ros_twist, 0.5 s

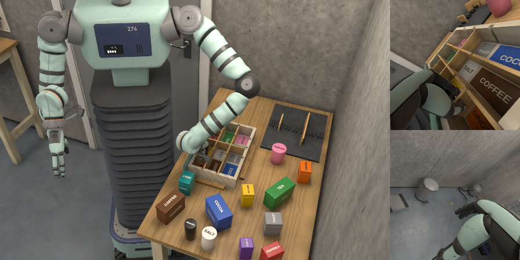R 427 -193 264, 0 0 -100, 100 0 0, 81, tips 13 -10 103, 18 89 104, 3 90 105. L 224 273 35, -4 1 -100, 86 -51 -4, 4, tips 13 -29 105, 18 -46 105, 4 -45 105. Base. Camera 1251 149 1136, -73 6 -68, 8 100 1

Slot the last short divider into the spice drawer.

right_twist: {linear: {x: 0.000, y: 0.000, z: 0.000}, angular: {x: 0.00, y: 0.00, z: 0.00}}
right_gripper: {position: 0.081}
right_thumb: {thumb_x: 0.000, thumb_y: 0.000, thumb_z: 0.000}
right_index: {index_x: 0.000, index_y: 0.000, index_z: 0.000}
right_middle: {middle_x: 0.000, middle_y: 0.000, middle_z: 0.000}
left_twist: {linear: {x: -0.027, y: 0.048, z: 0.110}, angular: {x: 0.00, y: 0.00, z: 0.03}}
left_gripper: {position: 0.013}
left_thumb: {thumb_x: 0.000, thumb_y: 0.006, thumb_z: 0.001}
left_index: {index_x: 0.000, index_y: -0.010, index_z: 0.000}
left_middle: {middle_x: 0.000, middle_y: -0.011, middle_z: 0.000}
cmd_vel: {linear: {x: 0.000, y: 0.000}, angular: {z: 0.000}}
